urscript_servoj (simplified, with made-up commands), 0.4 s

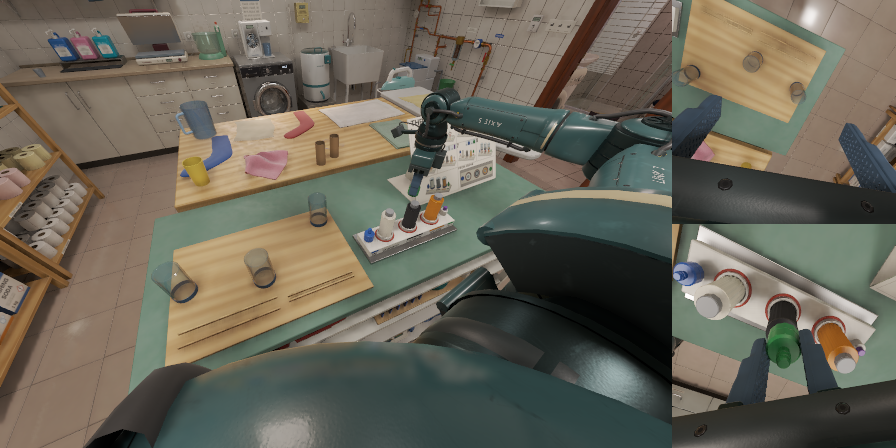R joints 87 85 -90 93 -90 87 -20, 394 -515 184, 0 1 -100, 47 -88 -1, 29. L joints 149 3 -119 57 151 -107 47, 416 28 569, 0 0 -100, 0 100 0, 110. Torso joints 495. Base. Head -34 46. Camera 96 -46 564, 57 -39 -72, -57 -82 0
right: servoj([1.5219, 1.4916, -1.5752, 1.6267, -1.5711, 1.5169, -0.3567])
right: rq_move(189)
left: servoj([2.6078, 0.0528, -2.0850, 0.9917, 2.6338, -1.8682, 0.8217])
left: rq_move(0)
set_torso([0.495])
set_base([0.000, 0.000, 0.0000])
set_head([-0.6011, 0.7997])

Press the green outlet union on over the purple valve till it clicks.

right: servoj([1.4768, 1.5546, -1.5513, 1.3659, -1.5522, 1.4973, -0.9114])
right: rq_move(213)
left: servoj([2.6074, 0.0525, -2.0852, 0.9909, 2.6335, -1.8686, 0.8213])
set_base([0.000, 0.000, 0.0002])
set_head([-0.5982, 0.7970])
